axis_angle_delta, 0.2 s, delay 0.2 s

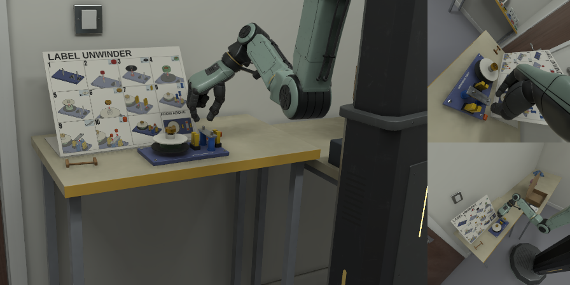R 561 -43 947, 27 -10 -96, 34 94 0, 9, tips 19 36 149, 21 76 150, 8 53 89, -13 49 79. Base. Camera -688 893 1372, 75 -59 -31, -61 -79 4

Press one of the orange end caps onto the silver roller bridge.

position: 3.7 -3.3 -1.5; rotation: 0.29 0.83 0.47 5.0; gripper: 1.6; thumb: 0.0 -0.4 0.0; index: -0.1 0.4 0.0; middle: 0.0 0.0 0.0; ring: 0.0 0.0 0.0
base: 0.0 0.0 0.0
